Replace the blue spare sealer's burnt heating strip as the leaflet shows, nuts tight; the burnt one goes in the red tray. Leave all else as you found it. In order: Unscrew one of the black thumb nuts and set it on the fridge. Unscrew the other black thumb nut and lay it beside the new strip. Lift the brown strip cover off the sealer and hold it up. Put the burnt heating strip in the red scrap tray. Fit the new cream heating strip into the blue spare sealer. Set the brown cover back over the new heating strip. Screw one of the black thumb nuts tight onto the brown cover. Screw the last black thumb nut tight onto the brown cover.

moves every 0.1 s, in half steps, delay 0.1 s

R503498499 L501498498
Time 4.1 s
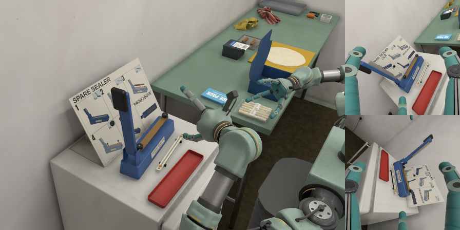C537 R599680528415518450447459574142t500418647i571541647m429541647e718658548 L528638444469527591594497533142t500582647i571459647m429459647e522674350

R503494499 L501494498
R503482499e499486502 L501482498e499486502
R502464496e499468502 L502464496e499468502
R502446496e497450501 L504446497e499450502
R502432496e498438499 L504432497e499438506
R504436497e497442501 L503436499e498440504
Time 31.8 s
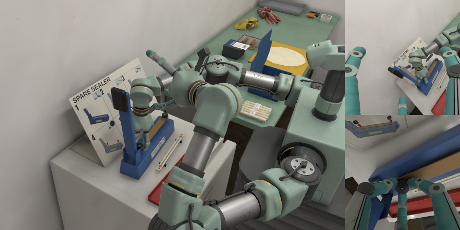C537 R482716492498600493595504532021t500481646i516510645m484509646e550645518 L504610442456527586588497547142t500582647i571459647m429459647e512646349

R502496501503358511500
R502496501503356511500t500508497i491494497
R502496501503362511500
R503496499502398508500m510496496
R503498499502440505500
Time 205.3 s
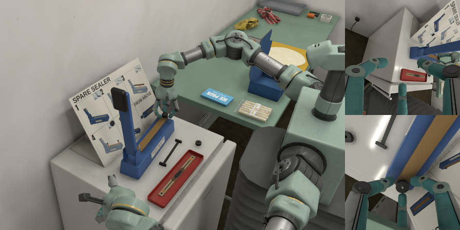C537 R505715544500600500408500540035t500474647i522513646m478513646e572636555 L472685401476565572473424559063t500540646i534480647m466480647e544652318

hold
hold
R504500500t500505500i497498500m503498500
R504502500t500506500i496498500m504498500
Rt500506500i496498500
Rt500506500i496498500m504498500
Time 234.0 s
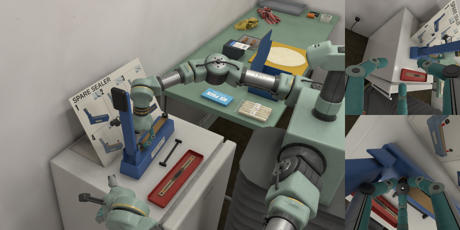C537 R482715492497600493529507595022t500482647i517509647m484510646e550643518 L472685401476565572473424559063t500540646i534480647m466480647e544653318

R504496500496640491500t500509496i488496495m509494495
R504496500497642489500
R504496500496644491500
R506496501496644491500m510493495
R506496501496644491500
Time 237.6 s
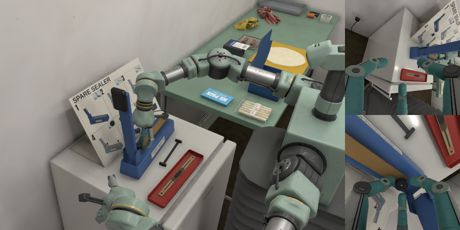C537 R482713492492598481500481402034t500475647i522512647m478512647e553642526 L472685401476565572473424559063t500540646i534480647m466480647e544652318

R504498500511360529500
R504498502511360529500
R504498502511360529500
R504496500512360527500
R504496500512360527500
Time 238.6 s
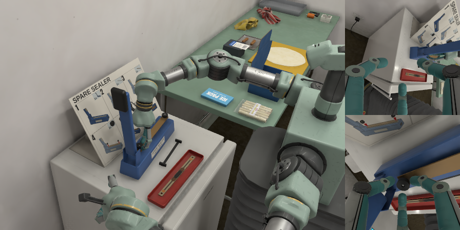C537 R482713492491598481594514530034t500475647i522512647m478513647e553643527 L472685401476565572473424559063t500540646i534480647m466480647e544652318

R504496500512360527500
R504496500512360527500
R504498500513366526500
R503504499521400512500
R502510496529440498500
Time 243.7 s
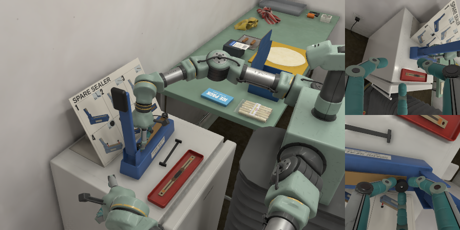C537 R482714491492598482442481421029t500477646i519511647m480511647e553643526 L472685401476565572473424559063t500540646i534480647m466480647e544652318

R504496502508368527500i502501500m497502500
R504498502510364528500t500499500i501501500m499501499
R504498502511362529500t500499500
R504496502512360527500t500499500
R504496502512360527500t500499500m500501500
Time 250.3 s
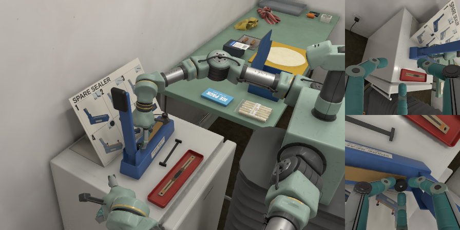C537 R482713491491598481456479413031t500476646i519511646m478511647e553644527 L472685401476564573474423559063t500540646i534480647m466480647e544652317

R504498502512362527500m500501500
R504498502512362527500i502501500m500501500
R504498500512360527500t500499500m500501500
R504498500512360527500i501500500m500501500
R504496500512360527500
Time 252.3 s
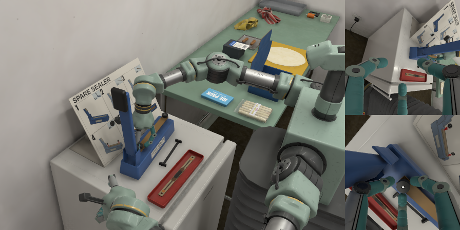C537 R482715492496599490515510598034t500475646i522513646m478512647e551644521 L472685401476564573474423559063t500540646i534480647m466480647e544652317

hold
hold
hold
hold
R503502495t500503500i497498500m504498500
Rt500504500i496498500
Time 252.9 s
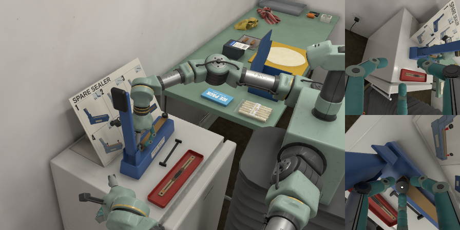C537 R482715492497600493513508599033t500476646i522513646m478512647e550644519 L472685401476564573474423559063t500540646i534480647m466480647e544652317

Rt500504500i496498500m504498500
R504502497t500504500i496498500m504497500
Rt500504500i499499500m504497500
R503500499501508498500t500501500i498498499m503498499
R504500500499544497500t500503498i493496497m507496496
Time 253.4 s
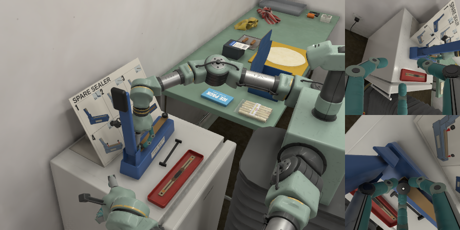C537 R482715491497600493514507599024t500482647i518511647m482510647e550644518 L472685401476564573474423559063t500540646i534480647m466480647e544652317

R504500500498584495500t500506497i489493495m511494494
R503500499498618492500t500507496i488494494m511494494
R501500498499636490500m509494495
R502498496497644489500i488497495m508494496
R504498497497646489500
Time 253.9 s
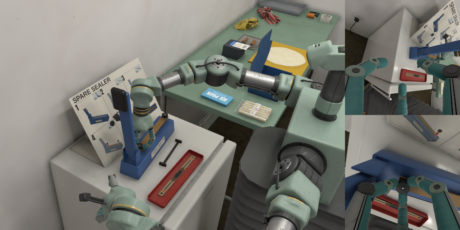C537 R481716491497600493573507568022t500483645i518509646m484510646e550645517 L472685401476564573474423559063t500540646i534480647m466480647e544652317

R505498498496646491500
R504498500496646491500
R505498498496646491500
R505498498496644491500
R505498498496644491500
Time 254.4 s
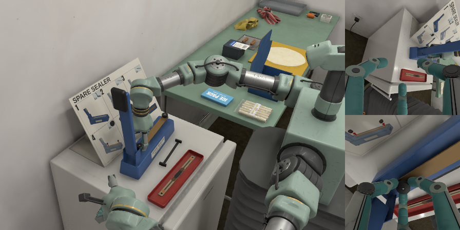C537 R481716491497600494598502480022t500482645i518509646m485510646e550644517 L472685401476564573474423559063t500540646i534480647m466480647e544652317

R505498498494644490500
R506498497494644490500i487497495m506490495
R506498497496646491500i488499495
R506498497496644491500
R505498496496644491500
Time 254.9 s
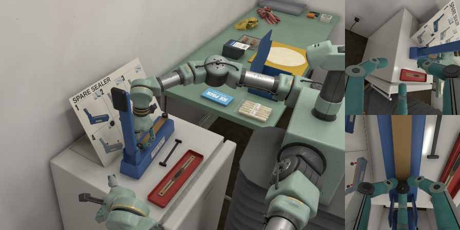C537 R482716492497600494549496413021t500482646i517509646m484509646e550645518 L472685401476564573474423559063t500540646i534480647m466480647e544652317

R504498497496644491500
R504498497496644491500
R504500497494646490500i491498497
R504498497496638491500
R505498498497602494500
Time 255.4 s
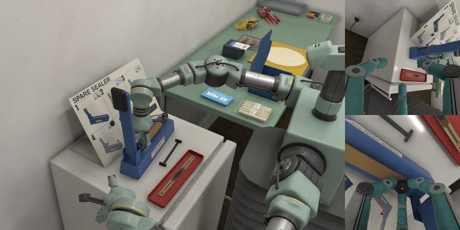C537 R482716491497600494450494414021t500481646i515510645m483508646e550645517 L472685401476564573474423559063t500540646i534480647m466480647e544652317

R505498498497562496500i493497497
hold
hold
Ri494495497
hold
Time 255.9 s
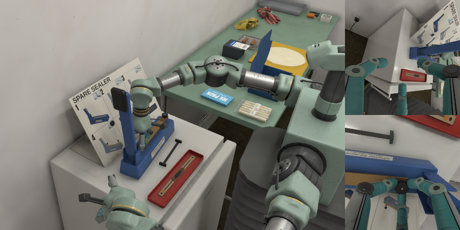C537 R482716491497600494428494430022t500481646i515510645m483508646e550645517 L472685401476564573474423559063t500540646i534480647m466480647e544652317

Rt500506498i495497498m507495497
R504496500495498502500t500502499i498499499m502498499
R504492500491498504500t500499500i500501500m499500500
R505488503482498508500t500498500i502502500m498501500
R505484503475494512500t500497500i503502500m497502500
R505486503480458516500i503502500
R505490503491418520500
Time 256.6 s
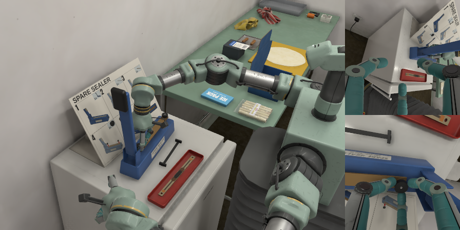C537 R482714491494599486430485430028t500477646i517511646m480510647e552645525 L472685401476564573474423559063t500540646i534480647m466480647e544652317

R505494503503384524500
R504496500509368525500i501500500m499501500
R504496500511364526500i501500500
R504498500511362526500t500499500i502500500m499501500
R504498502512360527500
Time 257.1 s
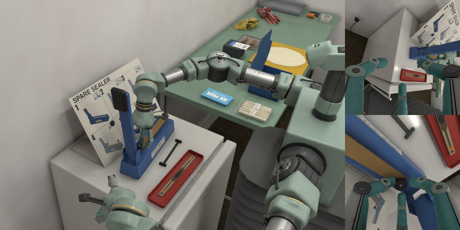C537 R482714491492598481491481402031t500476646i519512646m479511647e553645527 L472685401476564573474423559063t500540646i534480647m466480647e544652317

R504498502512360527500m500501500
R504496502511360529500i501500501
R504496500511360529500m500501500
R504496500512360527500
R504496500512360527500i501500500
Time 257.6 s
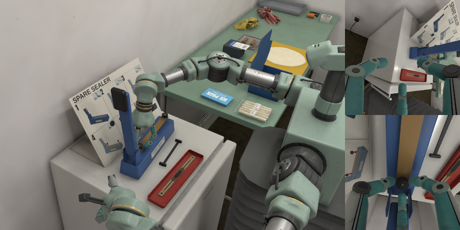C537 R482714491491598481581496441033t500475646i521512647m478512647e553645527 L472685401476564573474423559063t500540646i534480647m466480647e544652317

R504498502512360527500
R504498500512358527500
R504498502512358527500
R504498502512360527500
R504496502511360526500
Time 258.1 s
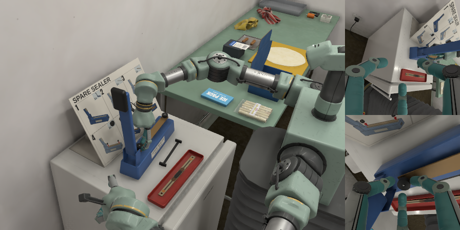C537 R482714491492598482594514530034t500475646i522512647m478512647e553645527 L472685401476564573474423559063t500540646i534480647m466480647e544652317

R504496500511360526500
R504496500511360526500
R504498500512366525500
R504504497521400512500
R502510496529440498500
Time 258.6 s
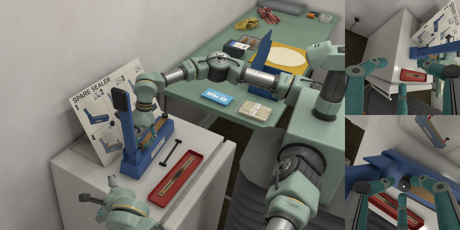C537 R482714491492598481530520593034t500475646i522512647m478512647e552645526 L472685401476564573474423559063t500540646i534480647m466480647e544652317

R502510496527474492500
hold
hold
R505500496t500498501
hold
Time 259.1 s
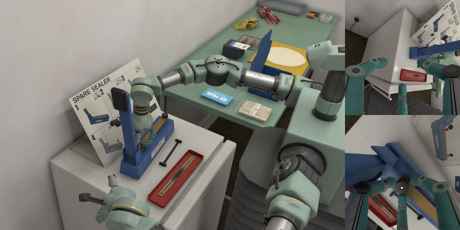C537 R482715492497600492513508599033t500476646i522512647m478512647e550645519 L472685401476564573474423559063t500540646i534480647m466480647e544652318

Rt500497501
Rt500503500i496498500m504498500
R506502494t500505500
R506504494503502499500t500505500i496498500m505498500
Rt500505500i496498500m505497500
Rt500505500i496497500m501500500
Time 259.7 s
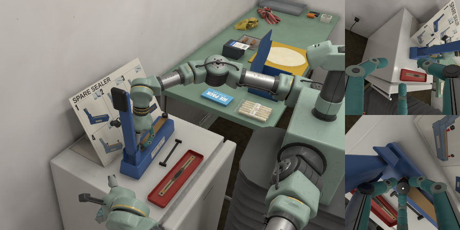C537 R482715491497600493513508599026t500481647i519511647m481511647e550645518 L472685401476564573474423559063t500540646i534480647m466480647e544652317

Rt500501499i498499499m502498499
R504500500503508499500t500503498i493496497m507496497
R504500500499544497500t500506496i489494494m512493494
R504500500498584495500t500508496i488494494m512493494
R503500499498620492500
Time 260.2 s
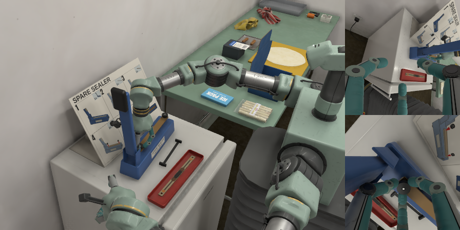C537 R482715491497600494517507598022t500483646i518509647m483510647e550645518 L472685401476564573474423559063t500540646i534480647m466480647e544652317

R503500499499636490500i487497494m509494495
R504500497499644490500
R505498498499646490500
R507498499496646491500t500506498i488498496m509493496
R507498499496646491500t500507497i486497495m509492495
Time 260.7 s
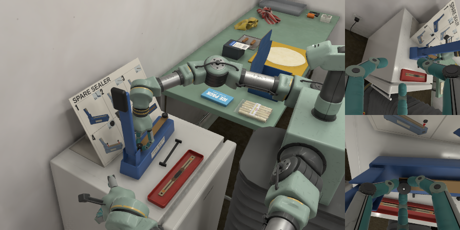C537 R481716491496600494585506553021t500484646i519509646m484511646e550645518 L472685401476564573474423559063t500540646i534480647m466480647e544652317

R507498499494646490500i486498495
R508498498494644490500
R506498497494644490500
R507498495494644490500
R507498495496646491500
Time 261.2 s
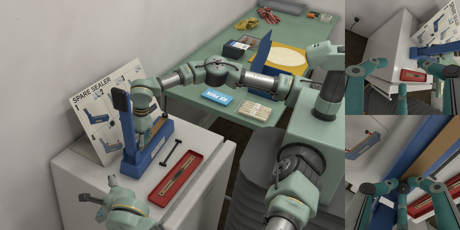C537 R481716492497600494588500453021t500483646i518509646m484510647e550645518 L472685401476564573474423559063t500540646i534480647m466480647e544652317

R507498495496646491500
R506498494496644491500
R506498494495644493500
R506498494493644492500
R506498494493644492500
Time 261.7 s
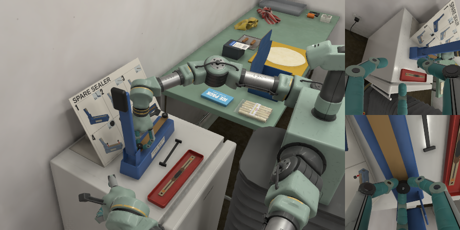C537 R482716492497600495514495401021t500481647i516509646m485511647e550645518 L472685401476564573474423559063t500540646i534480647m466480647e544652317

R505500496494646490500i490497496
R505498496494638490500
R505498496497604494500
hold
hold
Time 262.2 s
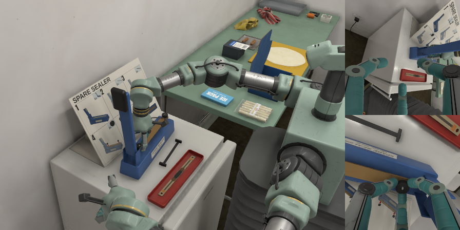C537 R482716492497600495434494425021t500481647i516510646m483509646e550646518 L472685401476564573474423559063t500540646i534480647m466480647e544652317

hold
Ri492495496m510495495
hold
R505498496497500501500t500507497i494496497m507496496
R505496496495500502500t500503499i498499499m502498499
R504494497489500503500t500499500i500501500m499500500
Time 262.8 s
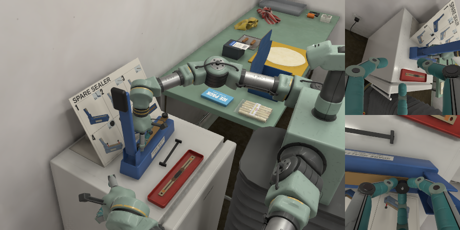C537 R482716491497600495429495430022t500481647i516509646m483509646e550646518 L472685401476564573474423559063t500540646i534480647m466480647e544652317

R505490498480500507500t500498500i502502500m498501500
R506486501475494512500t500497500i503502500m498502500
R506486501480458516500t500497499i504503500m497503500
R505488503491418520500t500497499i503502500m497503500
R504492502501384523500i503501500m498502500
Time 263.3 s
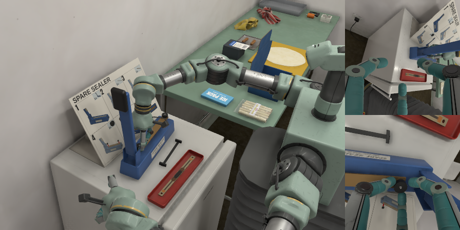C537 R482714491493598483436483425031t500476647i519512646m480511647e552646526 L472685401476564573474423559063t500540646i534480647m466480647e544652317

R504496502509368525500t500499500
R504496502511362526500i501500501
R504498502512360527500
R504496502511360526500
R504496500511360526500
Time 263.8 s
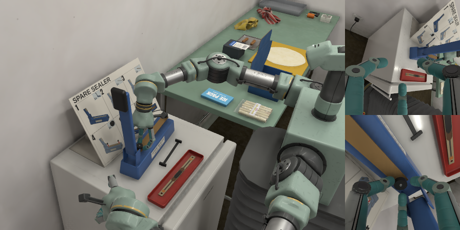C537 R482714491492598482509482402034t500474647i522513647m478512647e553646527 L472685401476564573474423559063t500540646i534480647m466480647e544652317

R504496500511360526500
R504498500512360527500
R504498500511360529500
R504498502511360529500
R504496500511360526500
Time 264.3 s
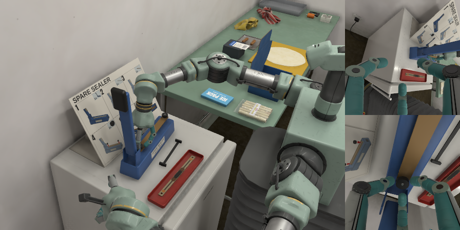C537 R482714491492598482590500457034t500474647i522513647m479511646e553646527 L472685401476564573474423559063t500540646i534480647m466480647e544652317

R504498500512360527500
R504496500512360527500
R504498502512360527500
R504498502512360527500
R504498502512360527500
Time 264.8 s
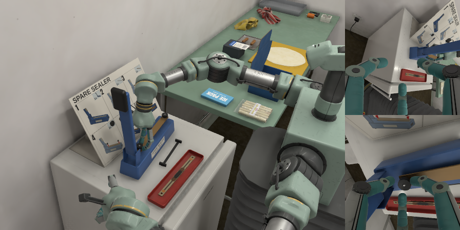C537 R482714491491598482591515539034t500474647i522513647m478512647e553646527 L472685401476564573474423559063t500540646i534480647m466480647e544652317

R504498500511360526500
R504498500513366523500
R503504499520400509500
R502508496529440498500
R502508496527474492500
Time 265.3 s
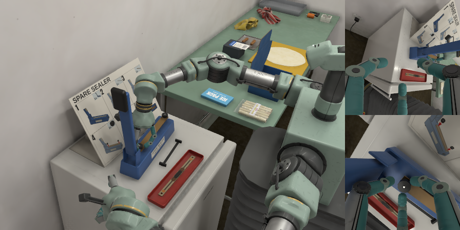C537 R482714491493599484520517597034t500474647i522513647m478512647e551645523 L472685401476564573474423559063t500540646i534480647m466480647e544652317

hold
hold
hold
hold
Rt500498500
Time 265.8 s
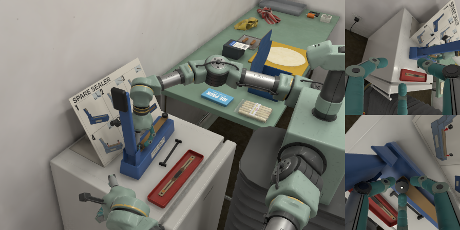C537 R482715492497600493514508599033t500476646i522513647m478512647e550645518 L472685401476564573474423559063t500540646i534480647m466480647e544652318

Rt500503500i496497499m504498500
R504504493t500504500i495497499
Ri495497500m504498500
R506504494t500504500i496498500m504497500
R505504496t500501500i498499499m503498499
Rt500505498i492495496m509495496
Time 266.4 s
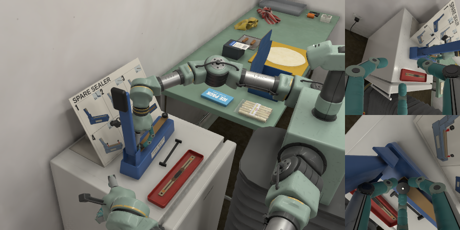C537 R481715491497600493513507599024t500482646i518511647m482511647e550645518 L472685401476564573474423559063t500540646i534480647m466480647e544652317

R505504498503508499500t500509496i486491492m515491492
R504502497502542496500t500510495i484490491m517490491
R504502497500584496500t500510495i484491491m516491491
R504502497498620492500i483493492
R503502495498638492500m513491492
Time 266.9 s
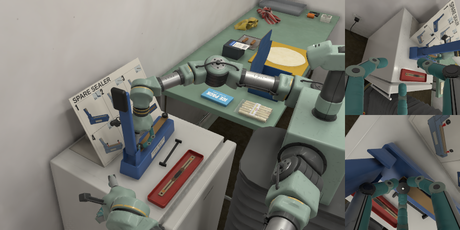C537 R482715491497600494528507596021t500483646i518507646m484510646e550645518 L472685401476564573474423559063t500540646i534480647m466480647e544652317

R503502495498644487500
R505500496498646487500i482495492
R506500497497646489500i483495492m514489492
R508500498496646491500i482495492
R509500496496646491500
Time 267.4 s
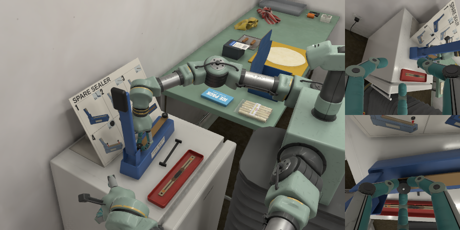C537 R481716491497600494593505536021t500484645i518508646m484511646e550645517 L472685401476564573474423559063t500540646i534480647m466480647e544652317

R507500495496646491500i482496492
R507500495496646491500
R506500494493646492500
R506500494495646493500
R506500494496646491500
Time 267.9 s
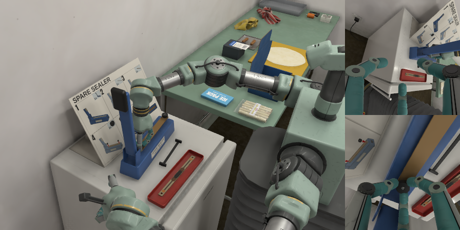C537 R481716492497600494578499438021t500482646i517508646m484510646e550646518 L472685401476564573474423559063t500540646i534480647m466480647e544652317

R506500494496646491500
R506500494495646493500i482497492m512489492
R506500494493646492500
R506500494493646492500
R503502495494646490500
